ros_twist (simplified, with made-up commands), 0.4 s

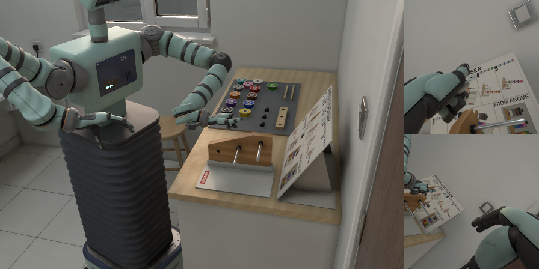R 398 -304 339, 35 36 -87, 61 61 50, 81, tips 13 -10 103, 18 89 104, 3 90 105. L 549 94 194, 73 5 -69, -51 -62 -59, 0, tips 45 -84 65, 19 -39 47, 4 -38 46. Base. Camera 1145 -892 875, -52 69 -51, 81 58 -5

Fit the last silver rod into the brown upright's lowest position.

right_twist: {linear: {x: 0.000, y: 0.000, z: 0.000}, angular: {x: 0.00, y: 0.00, z: 0.00}}
right_gripper: {position: 0.081}
right_thumb: {thumb_x: 0.000, thumb_y: 0.000, thumb_z: 0.000}
right_index: {index_x: 0.000, index_y: 0.000, index_z: 0.000}
right_middle: {middle_x: 0.000, middle_y: 0.000, middle_z: 0.000}
left_twist: {linear: {x: -0.017, y: -0.192, z: -0.051}, angular: {x: 0.45, y: 0.47, z: -0.19}}
left_gripper: {position: 0.000}
left_thumb: {thumb_x: 0.000, thumb_y: 0.000, thumb_z: 0.000}
left_index: {index_x: 0.000, index_y: 0.000, index_z: 0.000}
left_middle: {middle_x: 0.000, middle_y: -0.002, middle_z: -0.003}
cmd_vel: {linear: {x: 0.000, y: 0.000}, angular: {z: 0.000}}
